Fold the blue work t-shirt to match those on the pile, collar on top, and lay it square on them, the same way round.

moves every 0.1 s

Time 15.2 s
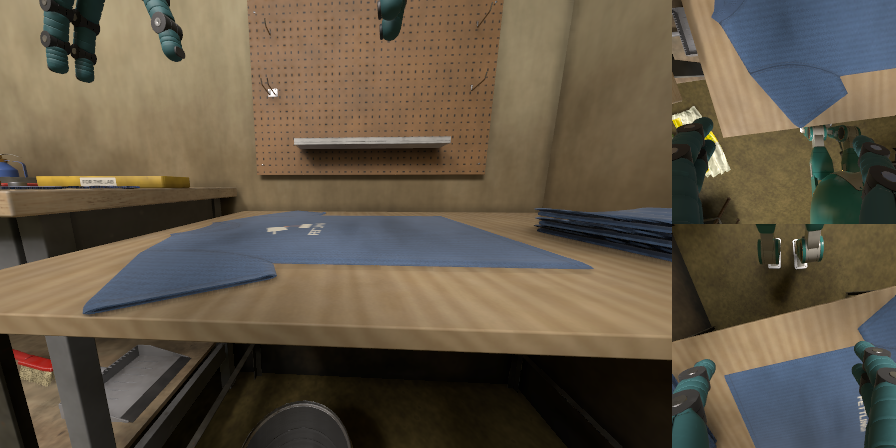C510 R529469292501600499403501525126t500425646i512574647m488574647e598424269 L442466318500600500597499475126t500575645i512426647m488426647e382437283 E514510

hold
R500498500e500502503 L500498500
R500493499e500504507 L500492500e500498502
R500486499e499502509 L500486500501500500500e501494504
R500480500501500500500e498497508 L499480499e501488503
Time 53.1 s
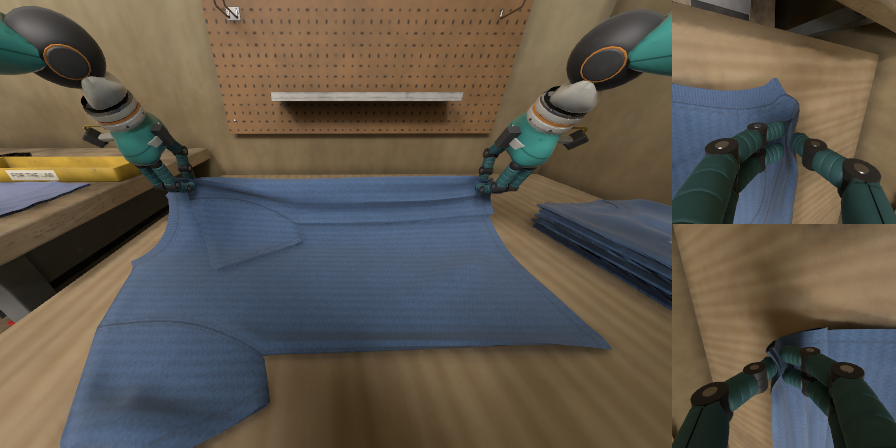C530 R577541360499584554500554416000t500487646i512504645m488505646e615482265 L423541360500584554500446584003t500514645i512495647m488494645e386475265 E500530

R500516517 L500516517501500500500
R500515518 L500516517
R500516517501500499500 L500516518501499500500
R500515517 L500516518
R501515517501500500500 L500516517501500500500
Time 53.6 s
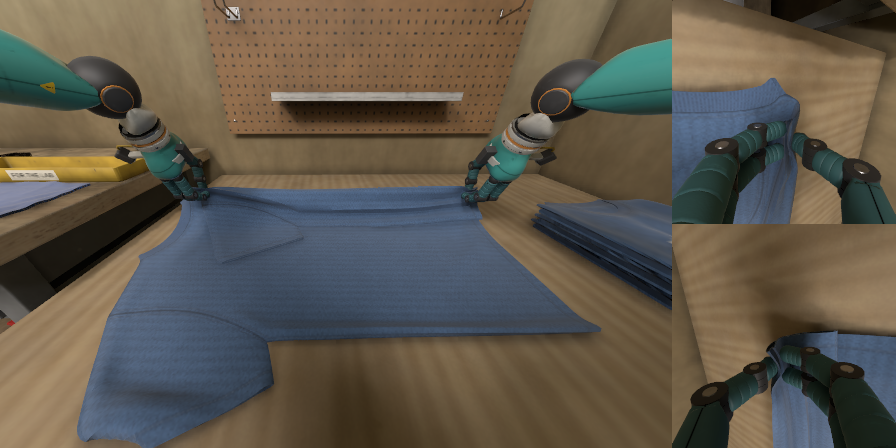C530 R577550369500584555501555416000t500487646i512504645m488505646e607487270 L423550370499583555499445583003t500514645i512495647m488494645e395481271 E500530

R501514516 L500514515
R500512513501501500500 L500511513501500500500
R500509510 L500508510
R500506507 L499506507501500500500
R500503503 L500503504
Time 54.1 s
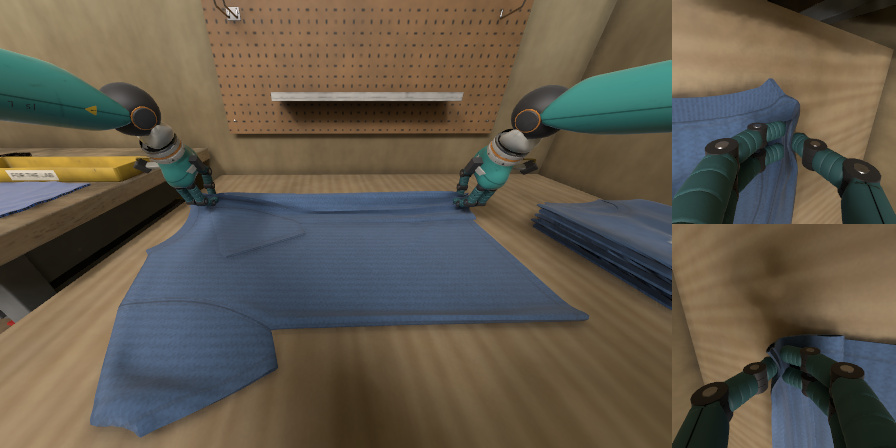C530 R577556376500583556500556417000t500487646i512504645m488505646e599491274 L423556376500583556500444583003t500514645i512495647m488494645e402486275 E500530

hold
hold
hold
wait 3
R500499502t500533479i500478487m500476486 L500500501t500467480i500527484
R500499503t500521487i500489493m500488492 L500499503t500479488i500514491m500511493
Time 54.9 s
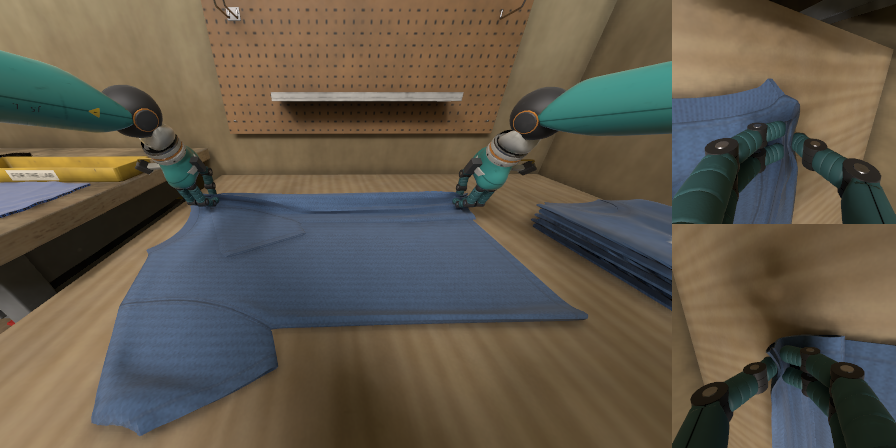C530 R577556376500583556500556417000t500487646i512504645m488505646e599491274 L423556377499583556500444583003t500514645i512495647m488494645e402486275 E500530

R500498503t500497497i500513500m500512500 L500498503t500503498i500489499m500488500
R500498503t500478500i500527502m500527502 L500498503t500520500i500472500m500473501
R500498503t500474501i500531502m500531502 L500499503t500525501i500470500m500471501
R500499503t500478501i500523501m500523500 L500499503t500520501
R500499503t500492500i500510500m500510500 L500499503t500508500i500491500m500491500
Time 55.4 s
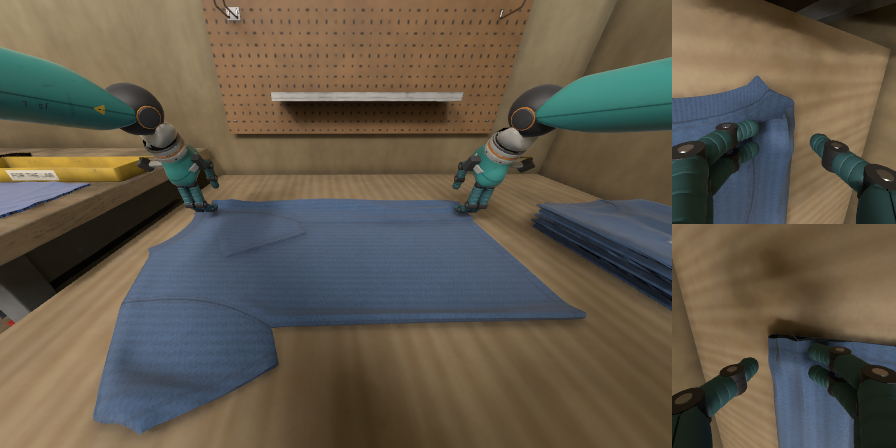C530 R577555378500583556500556417052t500464645i512533647m488534647e597490275 L422555378499583556500444583052t500536645i512466646m488466646e404486276 E500530

R499498503m500502500 L500498502t500501500m500498500
R500498502 L500498502
R500499502 L500499503
R500499503 L500499503
R500499503 L501499503
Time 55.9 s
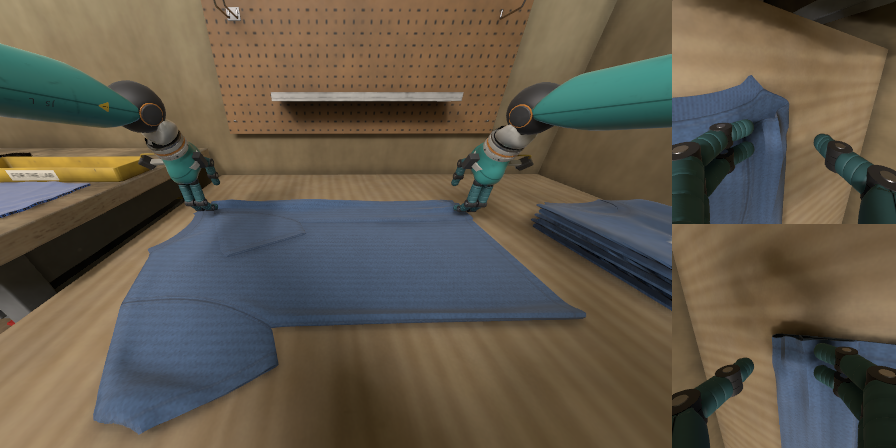C530 R577554379500583556500556417056t500463645i512536647m488536647e596490276 L422554380499583556500444583056t500537645i512464647m488464646e406486277 E500530

R500498503 L500498503
R500498503 L500498503
R500495504 L500495503
R500492504 L500492504
R499487505 L500487505
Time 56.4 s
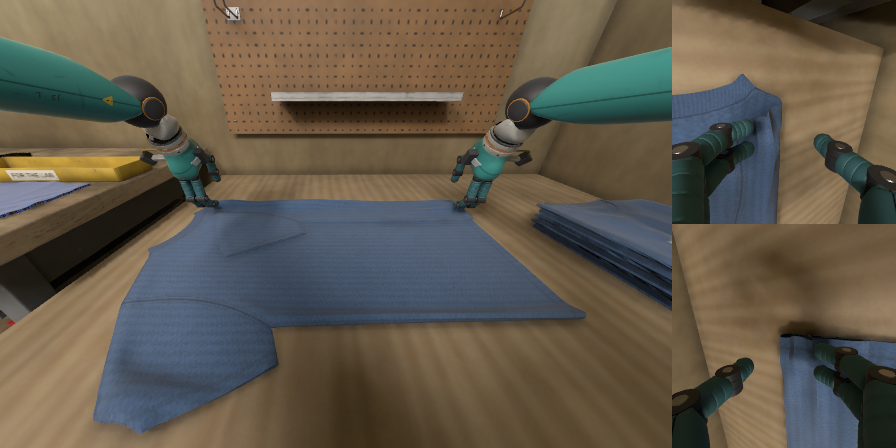C530 R577552381500583556500556417056t500463645i512536647m488536647e594489277 L422552382499583556500444583056t500537645i512464647m488464646e407485278 E500530

R500483505 L500483505
R500479503 L500479503499500499500
R501477501498500500500 L500477501498500500500
R500476497497499500500 L500476498497500500500
R500476495496499500500 L500477494496500500500
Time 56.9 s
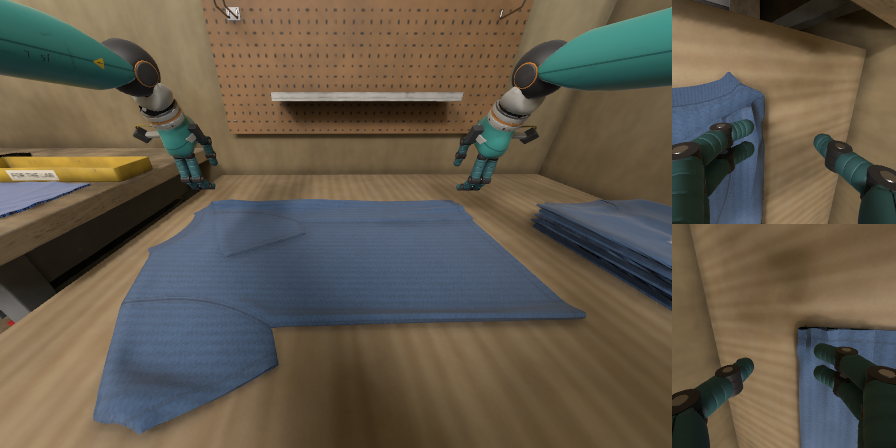C530 R577541382500584554501554416056t500463645i512536647m488536647e594483278 L423541383500584554499446584056t500537645i512464647m488464646e407479279 E500530

R500477491496500500500 L500476491496500500500
R499478488496500500500e512484497 L500477488496500500500
R501479487497500500500 L500479487497500500500
R501483487497500500500 L500483486497500500500
R500486489498500500500 L500486489
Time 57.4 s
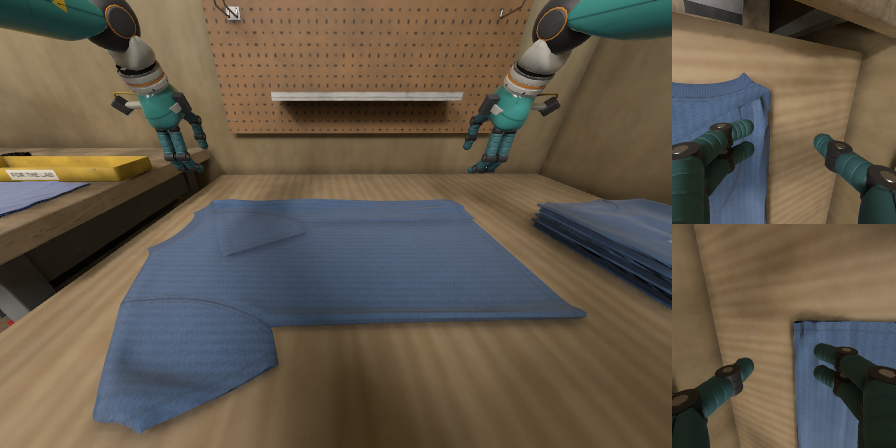C530 R577529376500587549501549413056t500463645i512536647m488536647e600476277 L423529377500587549499451587056t500537645i512464647m488464646e401472277 E500530

R499491491498500500500 L500491491498500500500
R500496495 L500496495
hold
hold
hold
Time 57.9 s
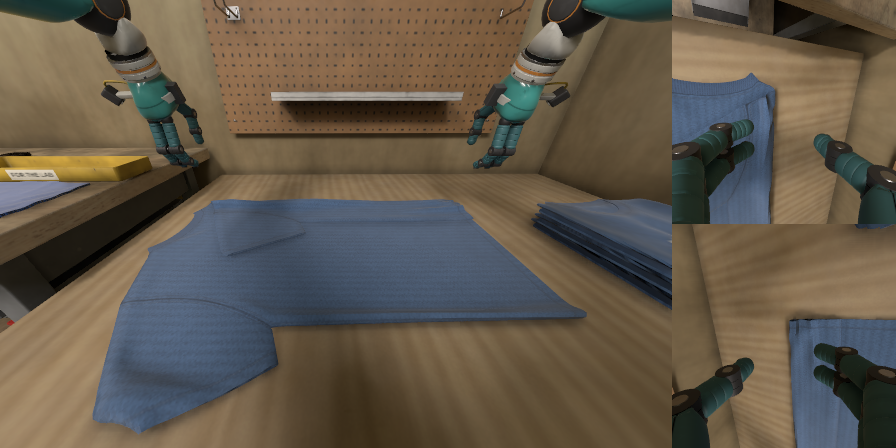C530 R577527374500588547501547412056t500463645i512536647m488536647e602474276 L423527374500588547499453588056t500537645i512464647m488464646e399470276 E500530

R500500496t500505500i500495500m500495500 L502500495t500495500i500505500m500505500
R500500492499500500500 L504500488499499499500
R500500487497500500500t500505500i500495500m500495500 L505500481497497499500t500495500i500505500m500505500
R500501483496500500500t500505500i500495500m500495500 L507500475496496499500t500495500i500505500m500505500
R500501479495500500500t500505500i500495500m500495500 L510501470495496499500t500496499
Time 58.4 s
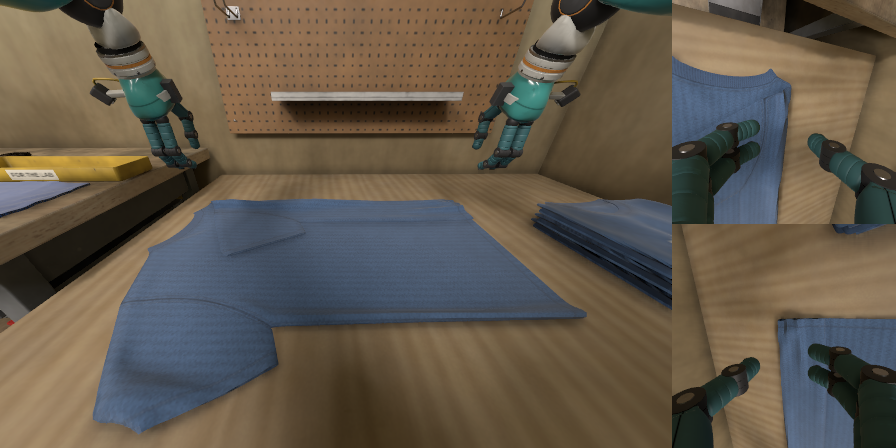C530 R577527367500590543501543410043t500469646i512530647m488530647e606474274 L425527365499590543494457590043t500530645i512470647m488470646e395469273 E500530

R500501477495500500500t500504499i500496499m500496499 L511501466494496498500t500485496i500512497m500511497
R500502476494500500500t500514496i500489497m500489497 L512500465494495498500t500495499i500504499m500504499e487491490
R500503476494500500500t500504499i500496499m500496499 L512500465495495498500t500503502i500499501m500499501
R500503476494500500500t500498501i500501501m500501501 L512501465495495498500
R500502476494500501500t500494502 L512501465494495498500t500505501i500497501m500497501
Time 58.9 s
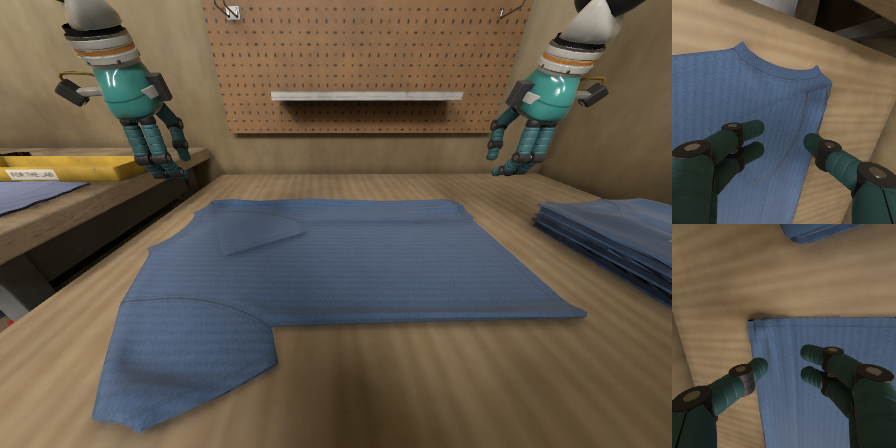C530 R577528354500594534501534406032t500475645i512524646m488524646e612473269 L432527346499594534484466593037t500528646i512473647m488473647e387465267 E500530

R500503476495500501500i500503501m500503501 L512501466494496498500
R499504476495500500500 L512501466494496498500
R500504477494500500500 L512501466494495498500
R500503477494500500500 L512501466494495498500
R500504477494499500500e507495492 L512502466494495498500
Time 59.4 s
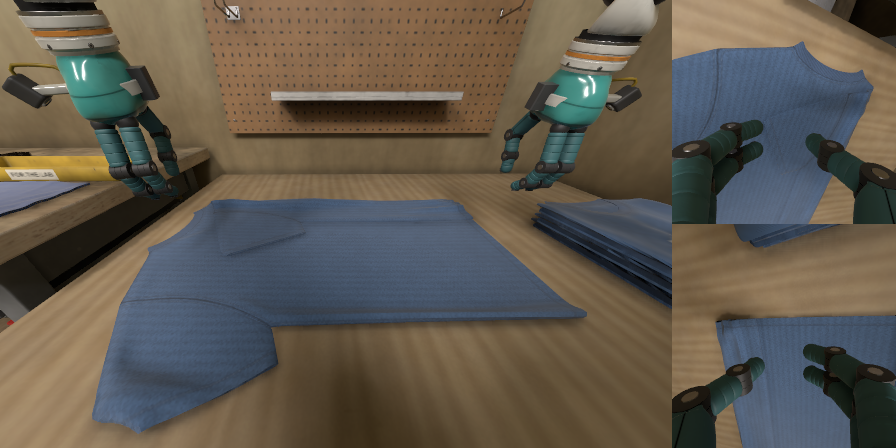C530 R577530341500597524501524403036t500473645i512526647m488526647e617472264 L439528327500597524475476594040t500529645i512472647m488473647e383464263 E500530

R500504477495500500500 L512503466494495499500
R500504478495500500500 L512503467495495499500
R501508477494500500500 L512506467495494499500
R500507477495500500500 L512506467495494499500
R500507478496500500500 L512508467495494499500e499499500
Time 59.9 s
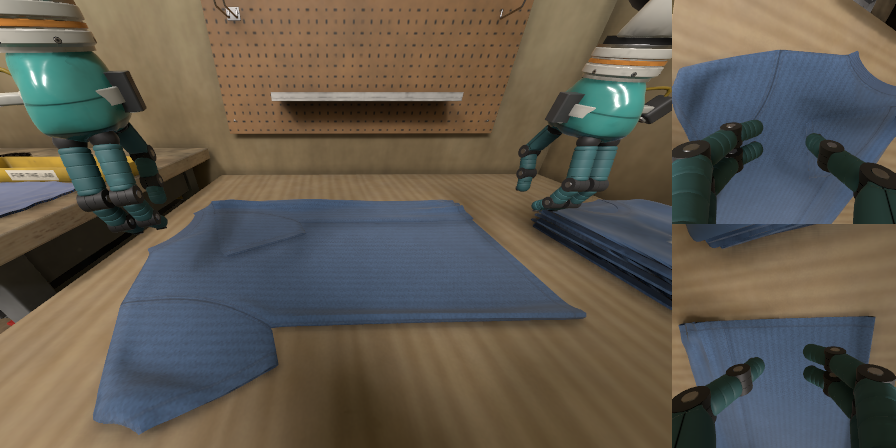C530 R577533328500599516501516401036t500473645i512526647m488526647e621471260 L446530308500599516465485592040t500529645i512472647m488472647e382464261 E500530

R500509478495500500500 L512510468495494500500
R500510478495500500500 L512511468495495500500
R500509478495500500500 L513512468496495499500
R500512477495500500500 L513515468496494499500
R500513478495500500500 L512516468495494499500
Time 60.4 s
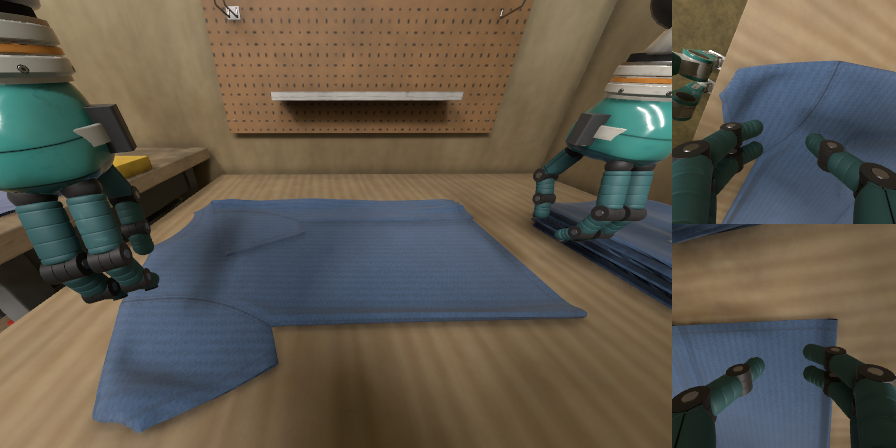C530 R577539316500600507501507400036t500473645i512526647m488526647e625472256 L453537290499600507454493589040t500529645i512472647m488472647e383467262 E500530

R501512479496500500500 L512516469495494499500
R500511481496500500500 L511515472496495499500
R500510484496500501500 L510513476496496500500
R500508487 L507510482497497500500
R500506491498500500500 L505507487498497500500
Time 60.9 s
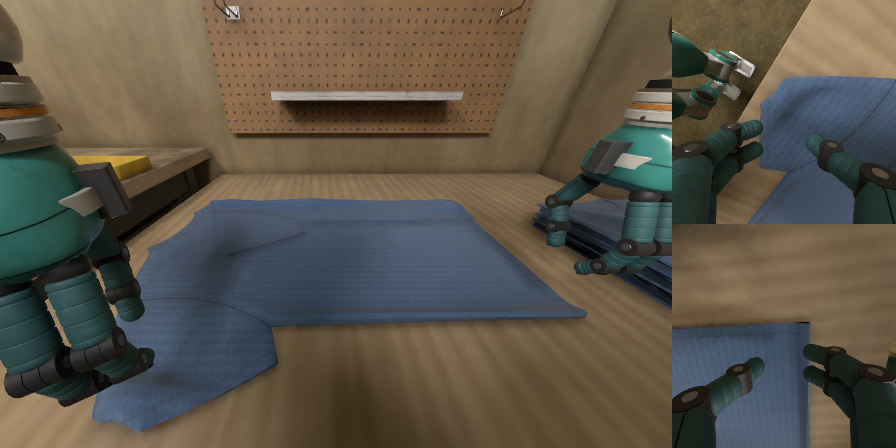C530 R578544307500600501501501400036t500473645i512526647m488526647e627473252 L458544277500600501447499585040t500529645i512472647m488472647e385473264 E500530

hold
R500501499 L501501498
hold
hold
R500503500 L501503502
R500507500 L502507503
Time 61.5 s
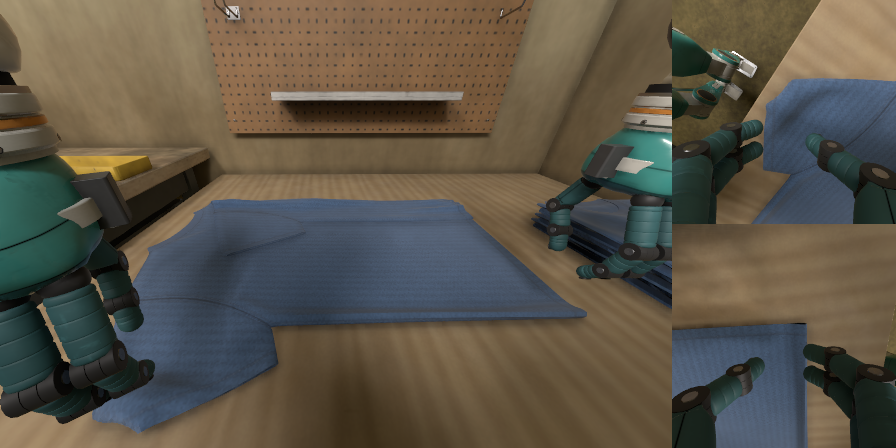C530 R578545306500600500501500400036t500473645i512526647m488526647e628473252 L458545276500600500446500584040t500529645i512472647m488472647e385474265 E500530

R500511500 L504511503
R500514500 L505514504500501499500e505507503
R500517500 L506518505e507509504
R500519500 L507520506500501500500
R499519500 L507519506
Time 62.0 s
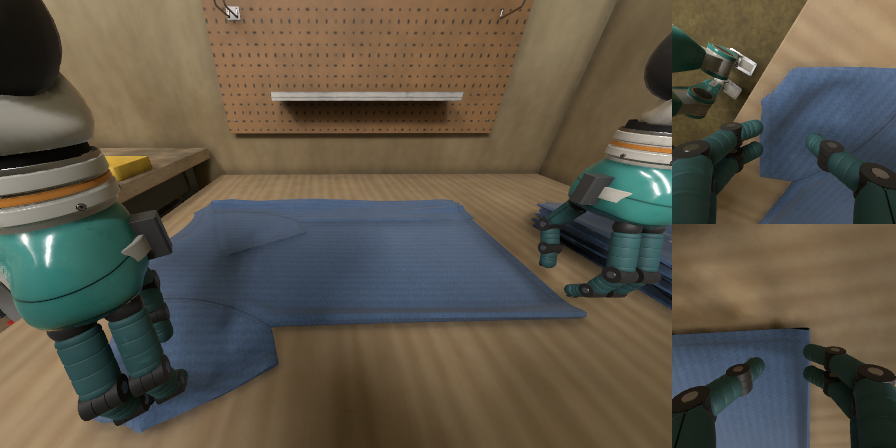C530 R578553306500600500501500400036t500473645i512526647m488526647e627477252 L461553279500600500448500585040t500529645i512472647m488472647e389479267 E500530

R500516501e497504502 L505516505
R500512500 L504512503
R500507500 L503508502
R500505499 L502505501
hold
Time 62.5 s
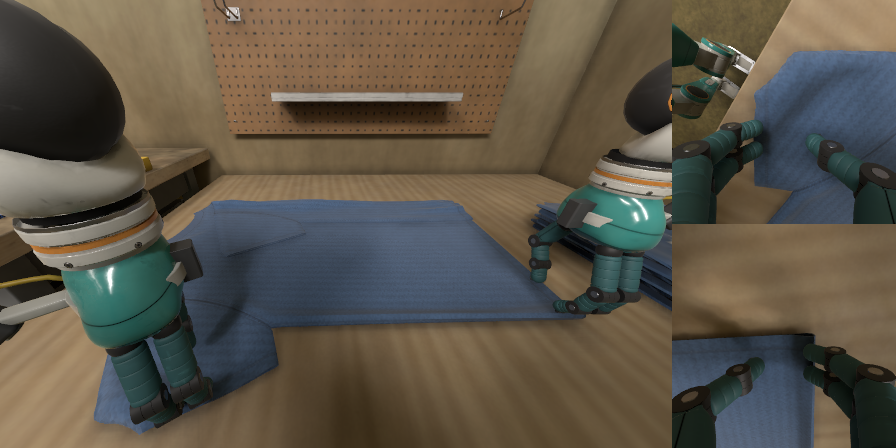C530 R578559306500600500501500400036t500473645i512526647m488526647e626480253 L463559280500600500448500585040t500529645i512472647m488472647e391484268 E500530

L500500500
R500500500
hold
R500502500 L500501500
R500503500 L500502500
R500504500 L500503500
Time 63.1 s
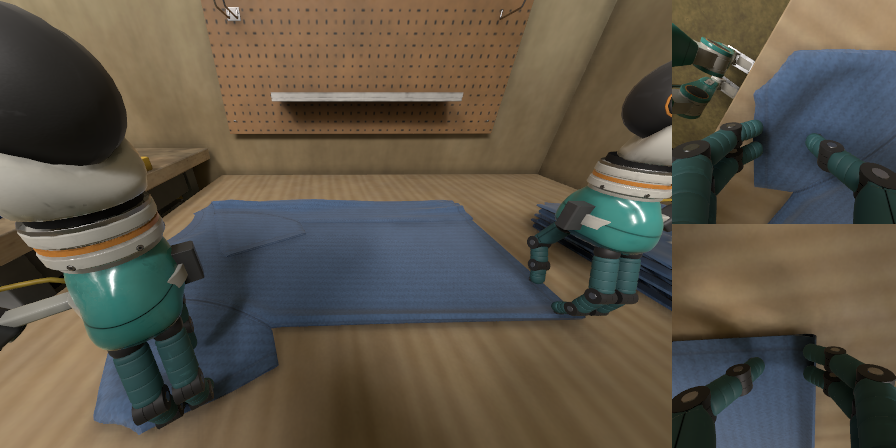C530 R578560306500600500501500400036t500473645i512526647m488526647e626480253 L463560280500600500448500585040t500529645i512472647m488472647e391484268 E500530

R500503500 L500503500
R500503500 L500503500
R500503500 L500503500
R500504500 L500503500
R500504500 L500503500
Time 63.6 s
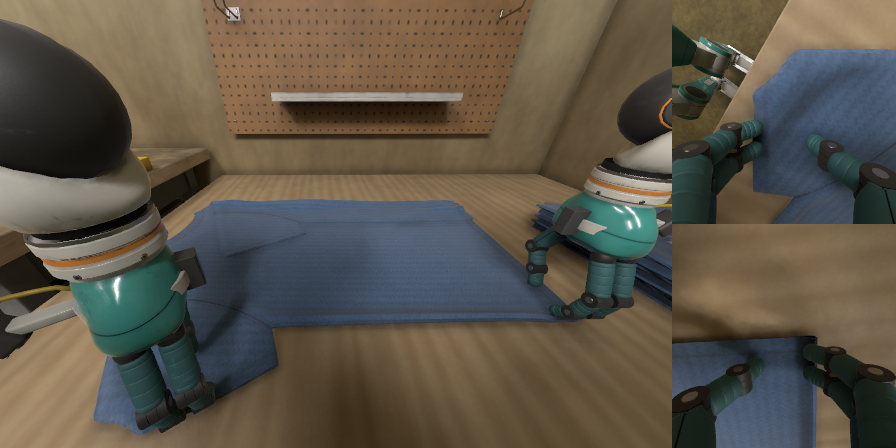C530 R578562306500600500501500400036t500473645i512526647m488526647e626481253 L463562280500600500448500585040t500529645i512472647m488472647e391485268 E500530

R500504500i500501500m500501500 L500502501
R500503500 L500502501
R500503500 L500503500
R500504500
L500501500
hold
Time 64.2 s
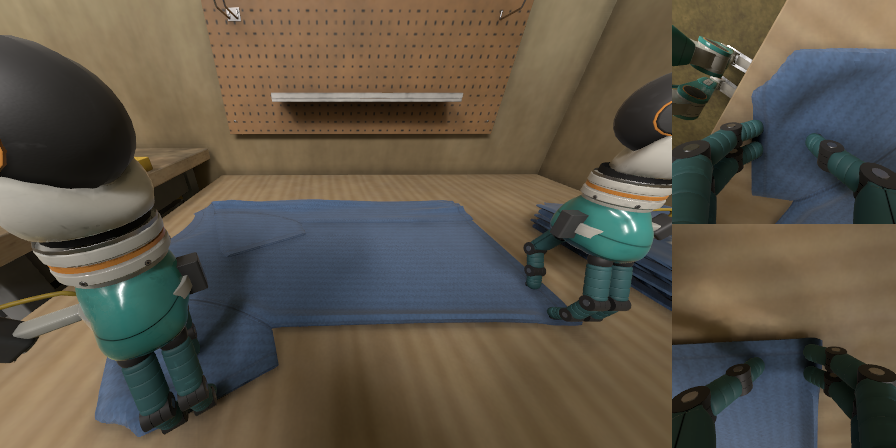C530 R578563306500600500501500400036t500473645i512526646m488526646e625482253 L463563280500600500448500585039t500529645i512473647m488473647e392486268 E500530

Ri500501501
Li500499500
Lm500499500
hold
Rm500502501
Rt500499500 L500501500
L500502500i500499500
Ri500502501
Ri500502502 L500502501
Rm500502501
L500502500m500499501
hold
Li500498501
L500503500
Lm500498501
hold
Rm500502501
Li500498502
Rt500504500i500496500m500497500 Lt500496500i500502501m500503500
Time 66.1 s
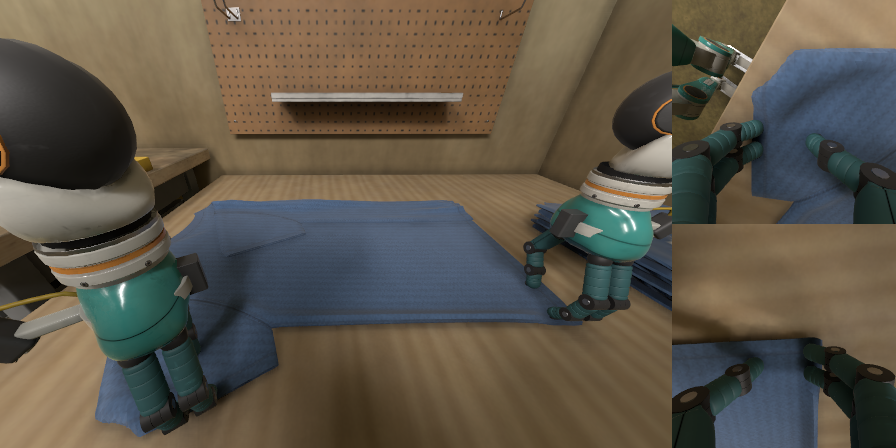C530 R578562306500600500501500400037t500472645i512526647m488526647e625482254 L463563280501600500448500585039t500529645i512473646m488473647e391486268 E500530

R500503500i500495500m500495500 L500502501t500495500i500504500m500505500
R500503501t500504500i500495500m500495500 L499502503i500505500
R500503503t500504500i500495500m500495500 L498502504t500495500i500505500m500505500
R500502504t500504500i500495500m500495500 L498502504t500495500i500505500m500505500
R500502504t500505500i500495500m500495500 L498503503t500495500i500504500
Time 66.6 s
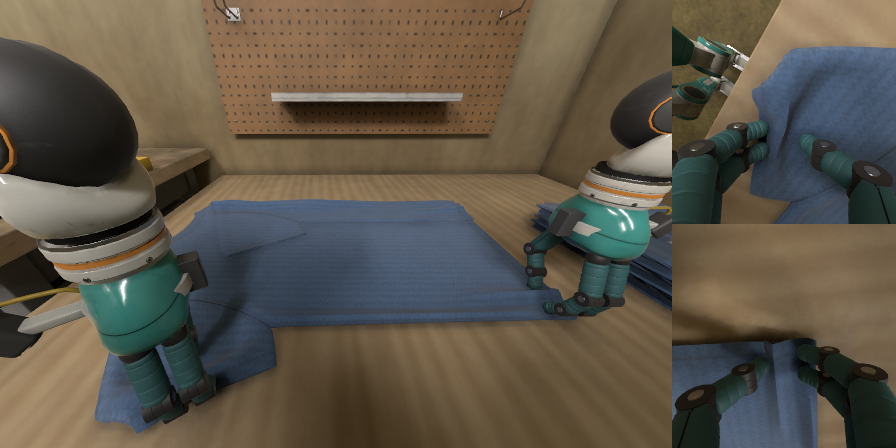C530 R578562307500600500501500400024t500478645i512520646m488519647e625482254 L463563281500600500448500585025t500522645i512479646m488480646e391486268 E500530

R500503503t500505500i500495500m500495500 L498503503500500500500t500495500i500504500m500504500
R500503503t500505500i500496500m500495500 L498502503t500495500i500504500m500504500
R500502503t500505500i500496500m500495500 L498502503t500495500m500504500
R500502503t500505500i500496500m500496500 L499503503t500495500i500504500m500504500
R500503503t500505500m500496500 L499503503t500495500m500504500
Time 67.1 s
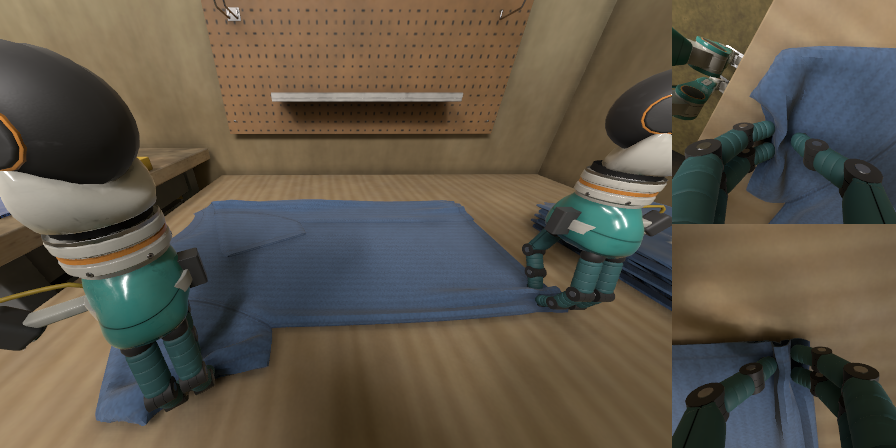C530 R577563308500600500501500400011t500485646i512514646m488513646e624482254 L462563282500600500448500585013t500515645i512484646m488485646e391485267 E500530

R500503503t500505500i500497501m500496500 L498503503t500495500i500503501m500504501
R500503503t500505500i500497501m500496501 L498503503t500496500i500503501m500504501
Rt500506500i500496501m500496501 L498503503t500496500i500504500m500504500
R501503502t500506499i500496500m500495500 L498503503t500495500i500504500m500505500
R501504502t500506499i500495500m500494500 Li500504500m500505500
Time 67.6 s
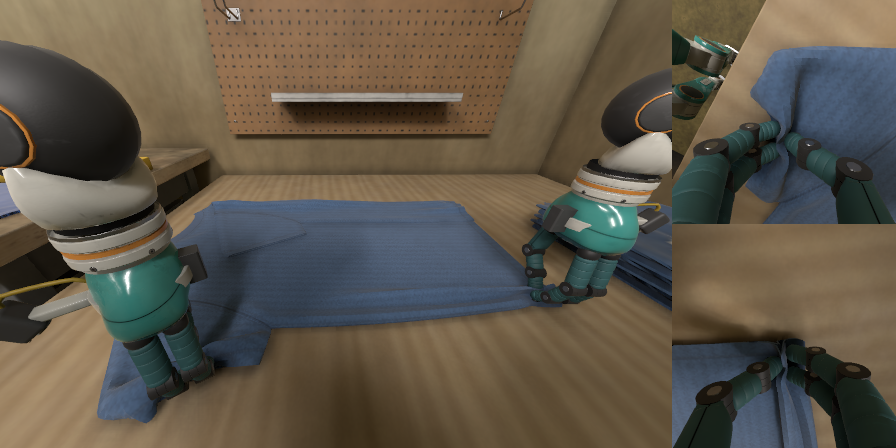C530 R578563310500600500501500400001t500490646i512509647m488508647e624482255 L461563284501600500448500585002t500509645i512489646m488491647e391485267 E500530

Ri500495500m500494500 Lt500495500i500504500m500505500
R500503500t500502499i500495500m500499499 Lt500495500i500504500m500505500
Ri500494500 Lt500499500i500504501m500506500
Ri500493499m500500499 Lt500500499i500505500m500501499
Rt500515493i500490495m500489496 L499503501i500506499
Rt500527485i500482490m500479490 Li500507499
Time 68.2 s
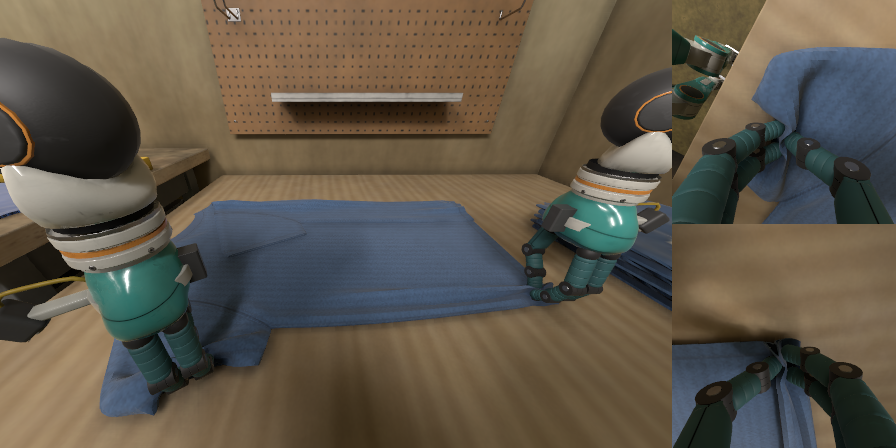C530 R577562310500600500501500400000t500490646i512505647m488508647e624483255 L461563284501600500448500585000t500509646i512493647m488493647e391485267 E500530

Rt500535476i500475484m500472484 Lt500497499i500502499m500502499
Rm500473485 Lt500485493i500510495m500511495
Lt500474485i500519489m500520490
Rt500533478i500476486 Lt500467477i500526484m500526485
Lt500468478i500525485m500525486
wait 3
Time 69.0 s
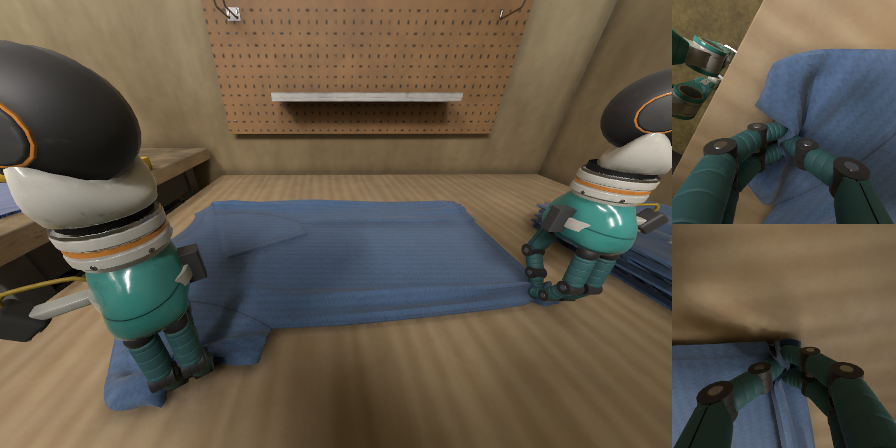C530 R577563310500600500501500400000t500492645i512505646m488505646e624483255 L461563284501600500448500585000t500507645i512495646m488494646e391485267 E500530

R501501500 L500498500500501501500
R501499500 L500494500
R501497500 L500489502500501501500
R500495501 L500484503500502502500
R500494502 L500481504500503503500
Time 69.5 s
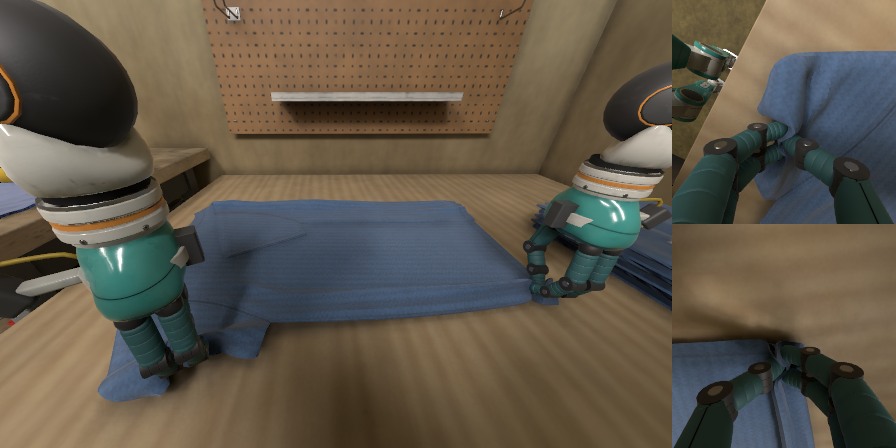C530 R577561310500600500501500400000t500492645i512505646m488504646e624482255 L461557285498600500450499587000t500507645i512495646m488494646e391482268 E500530

R500494502 L500480506500503503500
R501494502 L500480507500502503500
R501494502 L500481508500502503500
R500494503 L500482509500504503500
R500494504 L500483510500506503500
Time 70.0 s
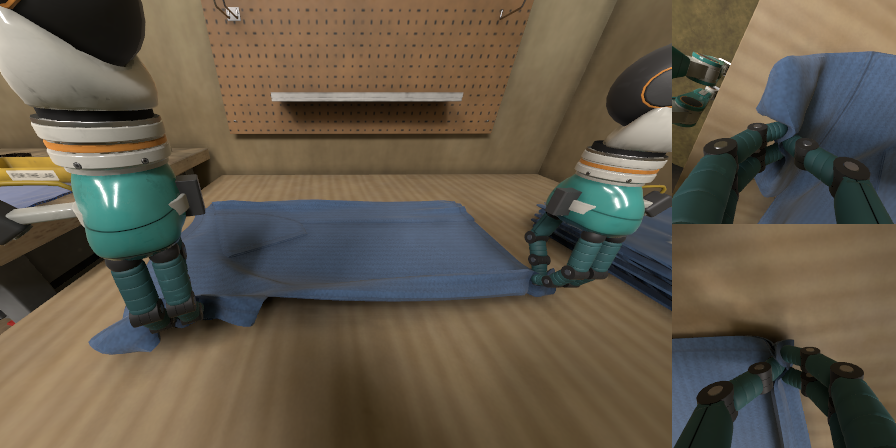C530 R578557311500600500501500400000t500492645i512505646m488504646e624480255 L461547289493600501456496590000t500507645i512495646m488494646e393476271 E500530

R500495504 L501483512500506502500
R500495505 L500484515499507502500
R500495506 L500485517499507502500
R500496506 L500486518500507502500
R500496506 L501487518500507502500
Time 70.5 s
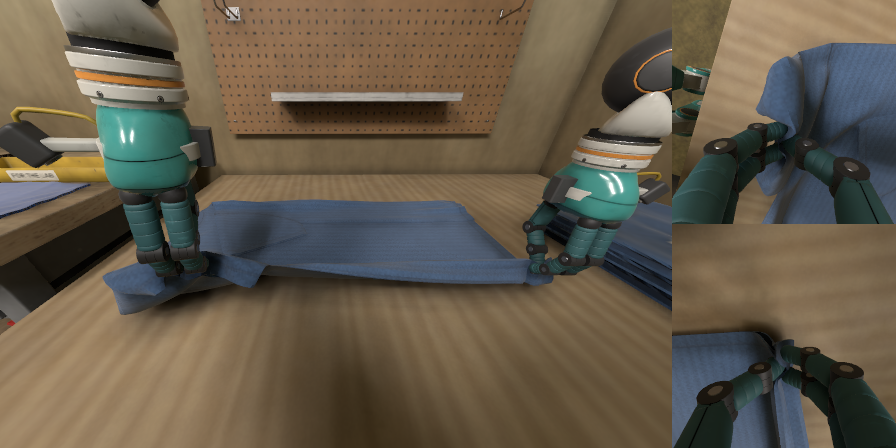C530 R578555314500600500501500400000t500492645i512505646m488504646e623480257 L461538298489599502468495595000t500507645i512495646m488494646e396471273 E500530

R500496506 L501489518500508502500
R500497507 L500491519500508502500
R500498507 L500492520500509501500
R500498507 L500492520500509501500
R500498506 L500493520500509501500
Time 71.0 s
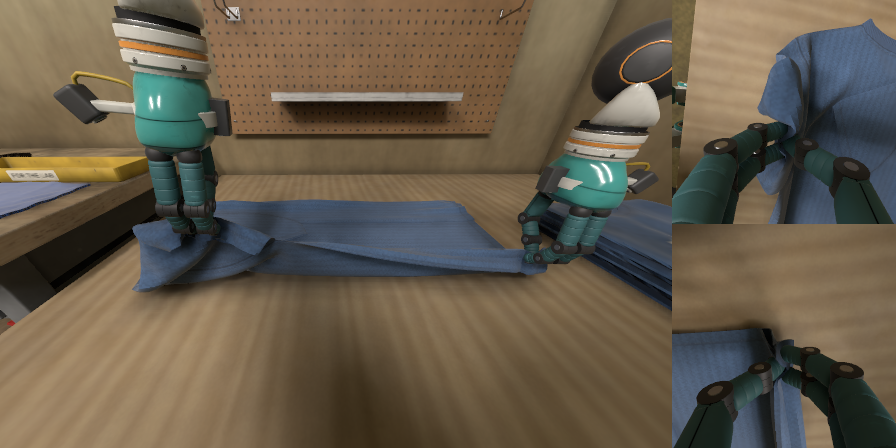C530 R578553318500600500501500400000t500492645i512505646m488504646e621479259 L461534309487599503484494599000t500507645i512495646m488494646e400468276 E500530

R500498507 L500494521500509501500
R500498508 L500495522500509501500
R500499507 L500497522500510501500
R500500507 L500499522500510501500
R500500507 L500500522500509500500
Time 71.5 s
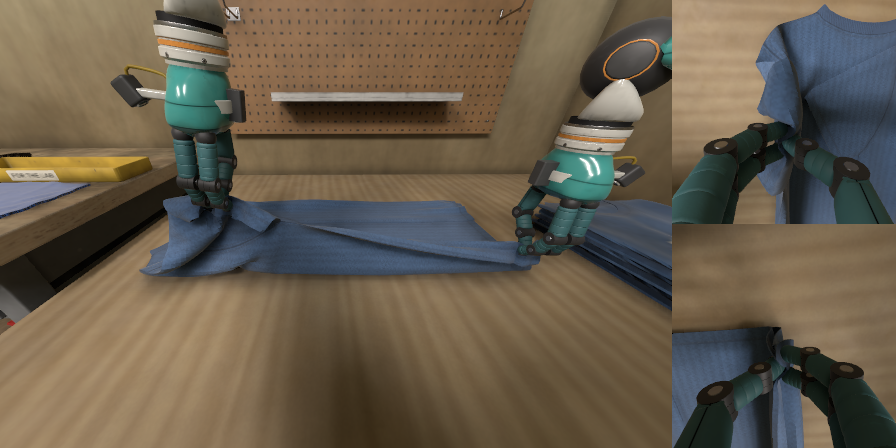C530 R577552322500600500501500400000t500492645i512505646m488504646e619480261 L461532321486599505502495600000t500507645i512495646m488494646e405467278 E500530

R500500508 L500501522501509500500
R500501508 L500502522501509500500
R500501507500500499500 L500504522500510500500
R500501507 L500505522500510500500
R500501507 L500505521501509500500
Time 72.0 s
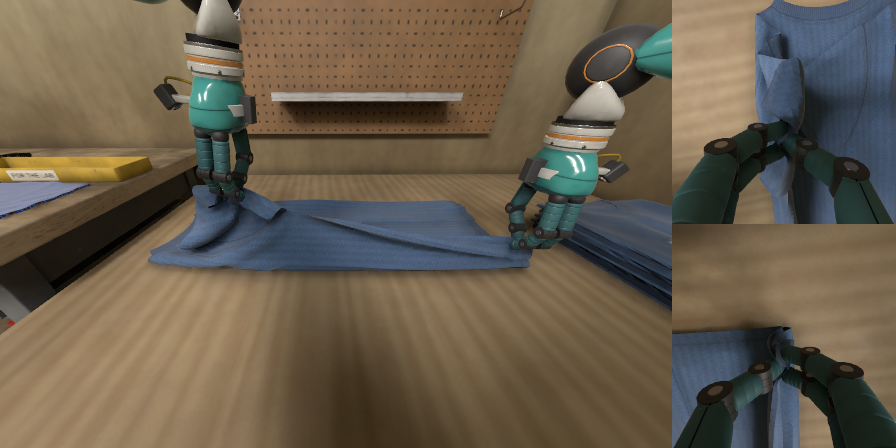C530 R577552326500600500501500400000t500492645i512505646m488504646e616480264 L461533333487599508520495598000t500507645i512496646m488494646e410468281 E500530

R500502507 L501505520501509500500
R501502507 L500506520501509500500
R500503506 L500509520501509499500
R500503506 L500511520501508499500
R500504506 L500513519502507499500
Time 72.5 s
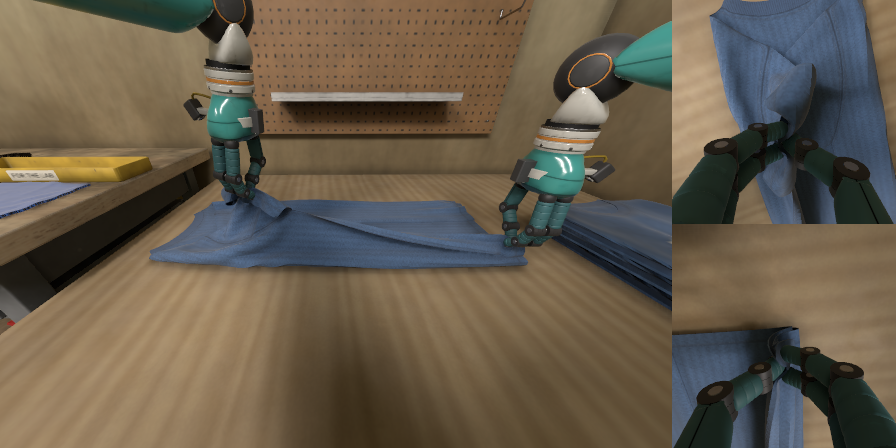C530 R577554330500600500501500400000t500492645i512505646m488504646e614482266 L461538344490599511535493593000t500507645i512496646m488494646e415471283 E500530

R500504507 L500514518502507499500
R500505506 L500516516502508499500
R500505505 L499516515502508499500
R500505504 L499517512502506498500
R500506503 L500518510502504498500
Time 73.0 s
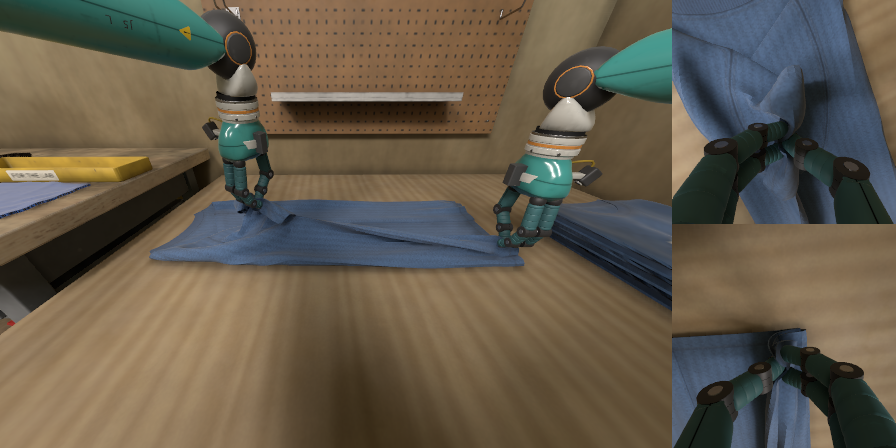C530 R577556332500600500501500400000t500492645i512505646m488504646e611483268 L460547352494599516546489588000t500507645i512496646m488494646e419476284 E500530

R500506503 L500519509503503498500
R501506503 L500520508503503497500
R500506502 L499519506503503497500
R500506501 L500517504502503498500
R500505500 L500514502502502499500
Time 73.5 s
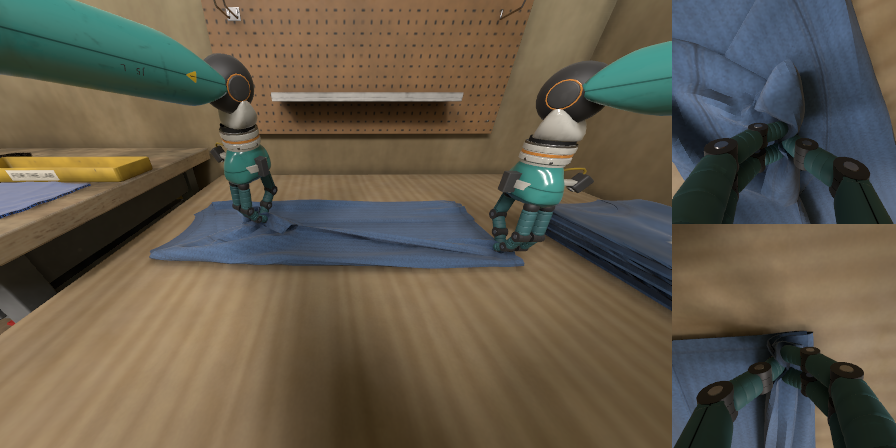C530 R577560333500600500501500400000t500492645i512505646m488504646e610485268 L461556355499598520551483585000t500507645i512496646m488494646e420482283 E500530

R501503500 L501510502
R500502500 Li500524486
R500501500 L500502500
hold
hold
hold
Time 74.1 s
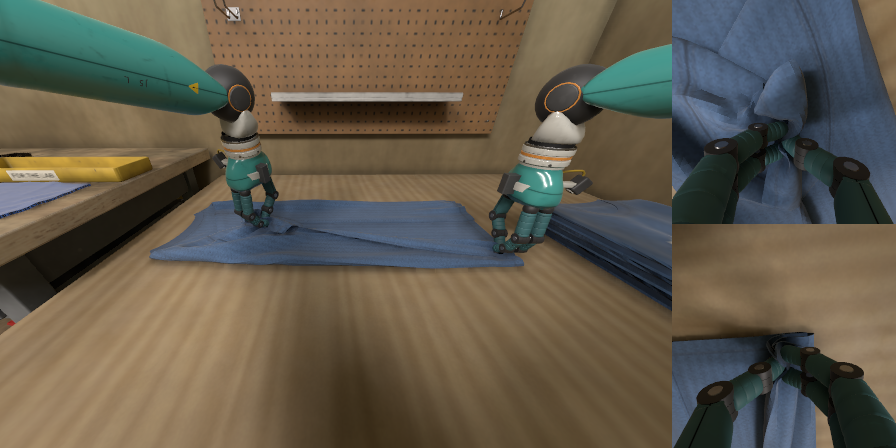C530 R578560333500600500501500400000t500492645i512505646m488504646e610485268 L461559355499598521551482584000t500507645i512496646m488494646e420484283 E500530

hold
R500499500 L500496499500499499500
R500498499 L500492498499498499500
R500496498 L500487497499497499500
R500495497 L500484495498496499500
R500494496 L499480492498495499500
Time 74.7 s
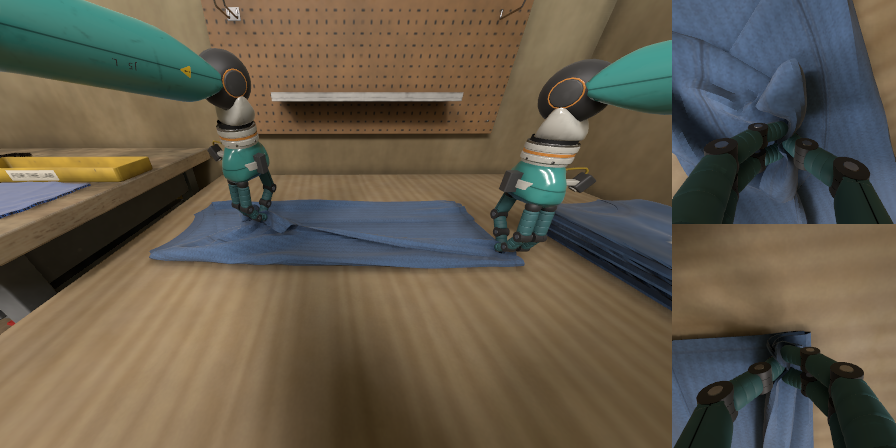C530 R577559333500600500501500400000t500492645i512505646m488504646e611485268 L460554354500598520547483587000t500507645i512496646m488494646e418481283 E500530

R500493496 L499479491498494499500
R500493495 L499479490497494499500
R500494495500500501500 L499481489497494498500
R500495494 L499482487498494498500
R500496493 L499482484498493499500
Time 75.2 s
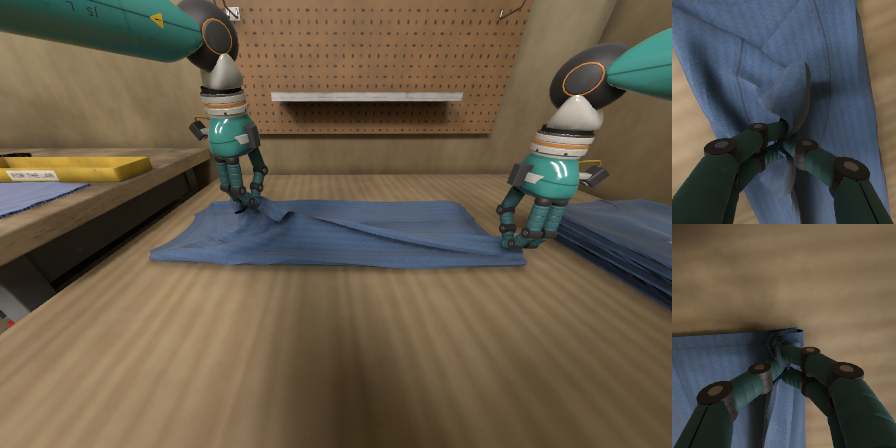C530 R577555330500600500501500400000t500492645i512505646m488504646e613483266 L460543348501599516536485592000t500507645i512496646m488494646e412475282 E500530

R500496492 L499481481497492499500
R500496490 L499482478497492499500
R500496490 L499482476497492500500e485486495
R500496490e507494496 L499483475497492500500e486487495
R500497490 L499485477497493499500e487490494
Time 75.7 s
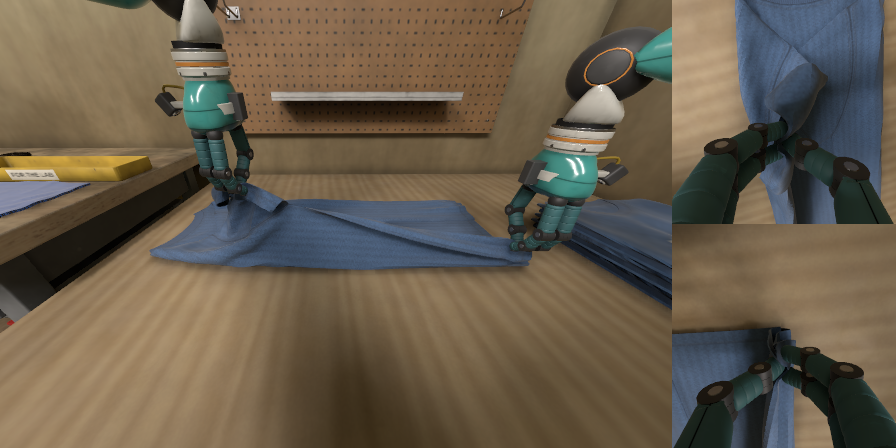C530 R577553325500600500501500400000t500492645i512505646m488504646e617481263 L460533336500599511522489597000t500507645i512496646m488494646e405468279 E500530

R500496492 L499486480498493499500
R500498493 L499491484498492499500
R500499496 L499495489497493499500
L499499497
R500501501 L499504505500500500500
